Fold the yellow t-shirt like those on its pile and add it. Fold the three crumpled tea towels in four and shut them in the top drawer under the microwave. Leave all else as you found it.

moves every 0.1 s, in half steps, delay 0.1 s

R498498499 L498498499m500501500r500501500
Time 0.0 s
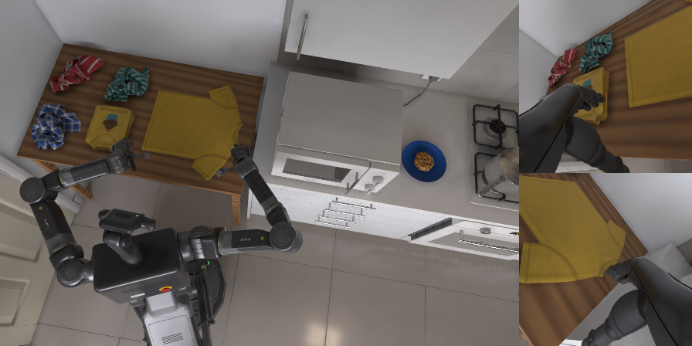C571 R488879389500600500474500597096t515488623i521606624m504606625r487607622l472604602e532816298 L377877393500600500526500403096t515512623i521394624m504394625r487393622l472396602e310840341

L485500494t500494501i500506501m500506500r500506500l500504502
L465504484t500489501i500511501m500512500r500512500l500509504
R498496496 L442506478t500488501i500512501m500512500r500512500
L428508473t500487500i500512500m500512500r500512500
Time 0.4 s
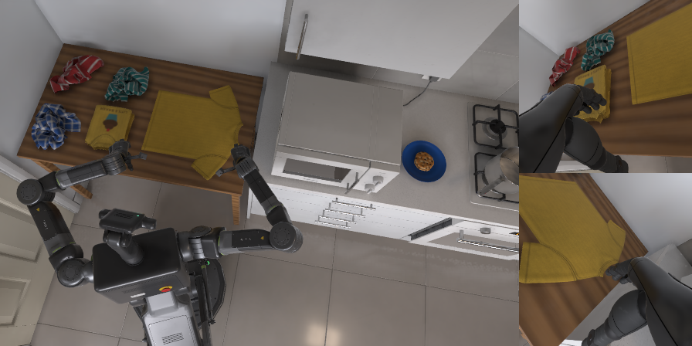C571 R488879389500600500474500597096t515488623i521606624m504606625r487607622l472604602e532816298 L373878391500600500526500403086t515504624i521403626m504403625r488402622l472402605e307841339

L420510471t500488500i500511500m500512500r500512500l501506503
L416512469t500488500i500511500m500512500r500512500l501510503e432510440
L414512469t500498500i500501500m500503500r500506500l501510502
L416510469t500489500i500504500m500502500r500504500l500509501
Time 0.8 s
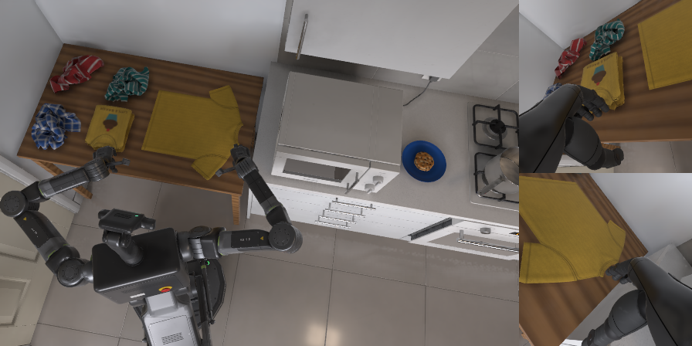C571 R488879389500600500474500597096t515488623i521606624m504606625r487607622l472604602e532816298 L356880385500600500526500403057t515489624i521417626m504417625r488417622l473412609e293844329

L427510471t500499500m500503500r500502500l500502500
L439506478t500497500i500504500m500505500r500504500l500504500
L459504485t500499500m500501500l500503500
L480502493t501483497i500509499m500503499
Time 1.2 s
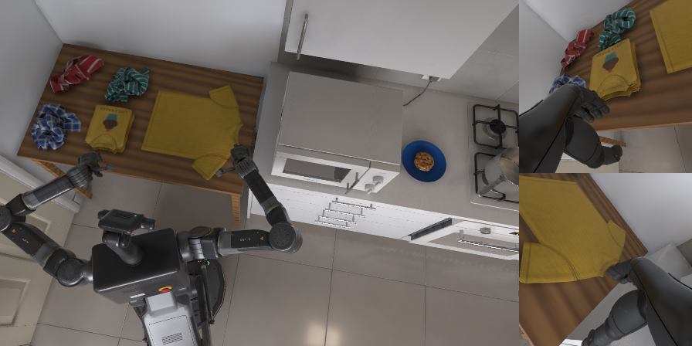C571 R488879389500600500474500597096t515488623i521606624m504606625r487607622l472604602e532816298 L342882381500600500526500403051t515486625i521420626m504420625r488421622l473418609e282847316

Lt500499500i500502500m500502500
L498498499t500491498i500506499m500505499
Lt499508501i500497500m500501500
R498498499 Li500498500
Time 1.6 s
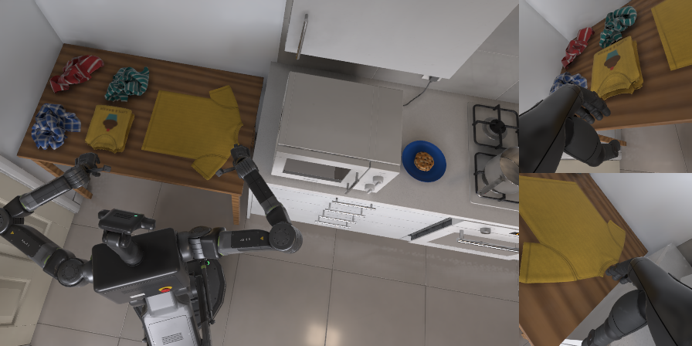C571 R488879389500600500474500597096t515488623i521606624m504606625r487607622l472604602e532816298 L341883380500600500526500403038t515477623i521425625m504424625r488422622l473420609e281847314

R495502496499500502500
R490508497496502505500e508520506
R484516495496504509500e515538511
R476524495493504512500e520550517
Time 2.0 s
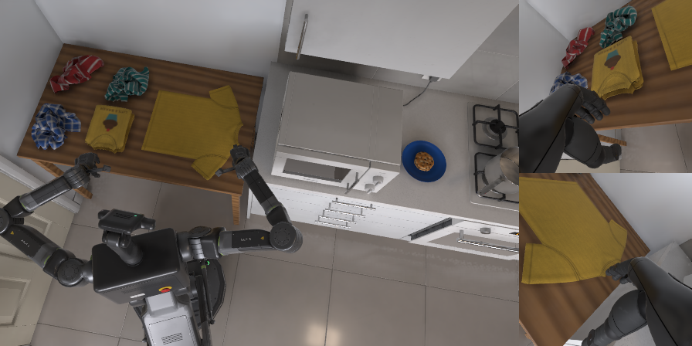C571 R487880388497600498475501597096t515488623i521606624m504606625r487607622l472604602e533817299 L341883380500600500526500403047t515484624i521423625m504423625r488422622l473420609e281847314

R468528494489504515500e521556525
R455532494488504516500e518566536
R442534495487504518500e516578546
R429534495485502517500e512580555
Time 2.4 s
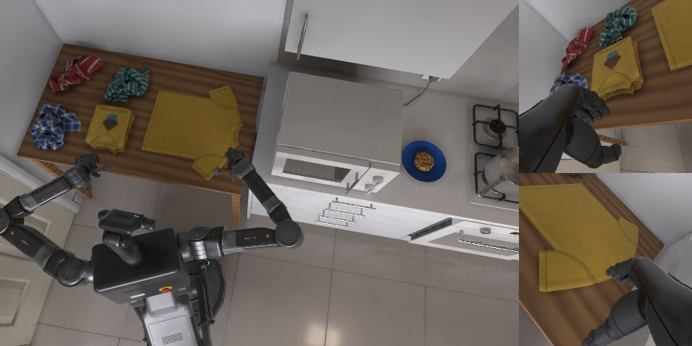C571 R479887387486599491478505597096t515488623i521606624m504606625r487607622l472604602e537828303 L341883380500600500526500403047t515484624i521423625m504423625r488422622l473420609e281847314

R418530497485500514500e504578570
R409526496485498511500e494578582
R402516498487498508500
R398510495489496505500e471562600
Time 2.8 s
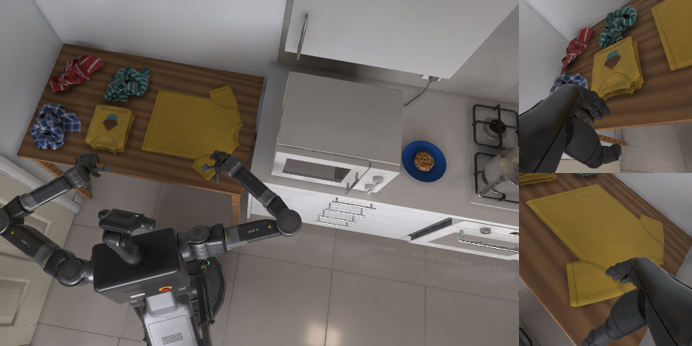C571 R462893387477595480477514596096t515488623i521606624m504606625r487607622l472604602e538845317 L341883380500600500526500403047t515484624i521423625m504423625r488422622l473420609e281847314

R394502492493494500500e458546605
R394494492499494494500e449530607
R400488491503494490500e441514605
R407482489507494488500e431502601
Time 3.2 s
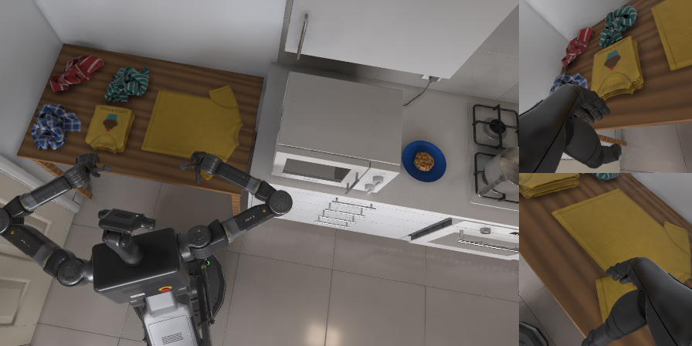C571 R440894386479595476474518595096t515488623i521606624m504606625r487607622l472604602e530855338 L341883380500600500526500403047t515484624i521423625m504423625r488422622l473420609e281847314

R415476487509496487500e428486591
R425474487513498485500e427476583
R434472489516498485500e428468571
R445474490518500486500e433464558
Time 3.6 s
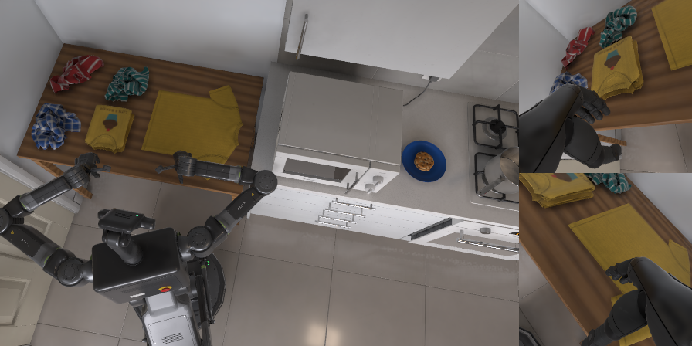C571 R424889384490598483473514595096t515488623i521606624m504606625r487607622l472604602e516853358 L341883380500600500526500403047t515484624i521423625m504423625r488422622l473420609e281847314

R453474490518500489500e439462547
R461476492517500490500e448466537
R472480494515500493500e455470524
R481484496512502494500e467476518
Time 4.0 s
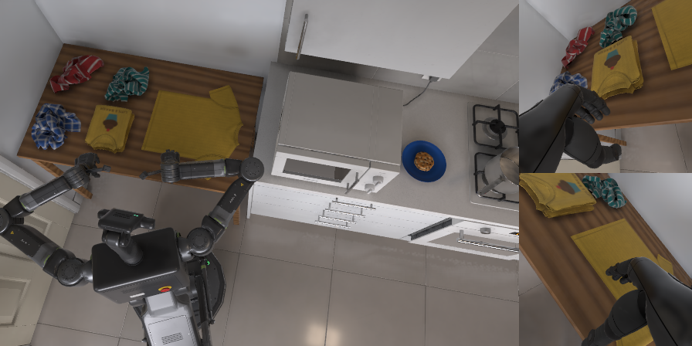C571 R415884383498600495474504596096t515488623i521606624m504606625r487607622l472604602e502846368 L341883380500600500526500403047t515484624i521423625m504423625r488422622l473420609e281847314

R489490495508502496500e479486512
R495494496e489492505
hold
hold
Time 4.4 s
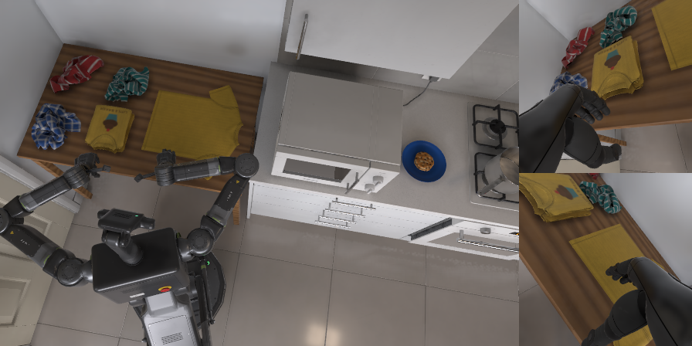C571 R413883383500600500475500597096t515488623i521606624m504606625r487607622l472604602e497842371 L341883380500600500526500403047t515484624i521423625m504423625r488422622l473420609e281847314

hold
hold
hold
R500496497
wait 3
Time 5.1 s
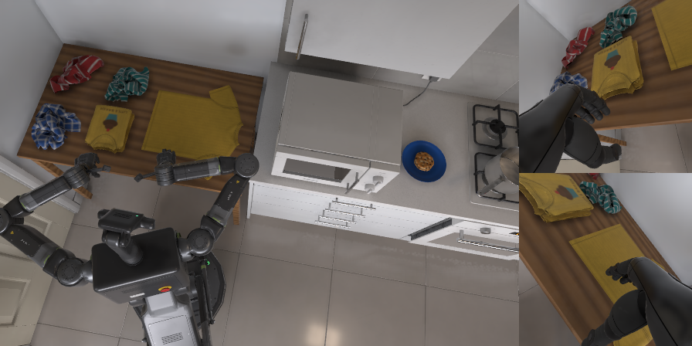C571 R413883383500600500475500597096t515488623i521606624m504606625r487607622l472604602e497842371 L341883380500600500526500403047t515484624i521423625m504423625r488422622l473420609e281847314

B501500499
B504502490
R501498498 B511504475
B518506458
B525508444
